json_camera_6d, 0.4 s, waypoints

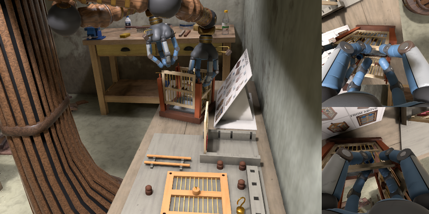R 195 -117 1298, -4 97 25, -95 4 -30, 31, tips 0 -25 179, 25 0 179, 0 26 178, -26 0 179. L 25 -206 1287, 24 91 33, -94 31 -15, 31, tips 0 26 179, 25 0 179, 0 -26 179, -25 0 178. Camera 673, -7 -90 -44
{"right": {"position": [0.195, -0.117, 1.298], "rotation": [0.300, 0.252, -0.920, -0.953, 0.042, -0.300], "gripper": 0.031, "thumb": [0.000, -0.025, 0.179], "index": [0.025, 0.000, 0.179], "middle": [0.000, 0.026, 0.178], "ring": [-0.026, 0.000, 0.179]}, "left": {"position": [0.025, -0.206, 1.287], "rotation": [0.234, 0.279, -0.931, -0.941, 0.306, -0.145], "gripper": 0.031, "thumb": [0.000, 0.026, 0.179], "index": [0.025, 0.000, 0.179], "middle": [0.000, -0.026, 0.179], "ring": [-0.025, 0.000, 0.178]}}

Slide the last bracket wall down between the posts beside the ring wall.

{"right": {"position": [0.195, -0.117, 1.298], "rotation": [0.300, 0.252, -0.920, -0.953, 0.042, -0.299], "gripper": 0.032, "thumb": [0.000, -0.025, 0.179], "index": [0.025, 0.000, 0.179], "middle": [0.000, 0.025, 0.178], "ring": [-0.026, 0.001, 0.178]}, "left": {"position": [0.028, -0.157, 1.312], "rotation": [0.233, 0.276, -0.932, -0.941, 0.306, -0.145], "gripper": 0.032, "thumb": [0.000, 0.025, 0.178], "index": [0.025, 0.000, 0.179], "middle": [0.000, -0.026, 0.179], "ring": [-0.025, 0.000, 0.178]}}
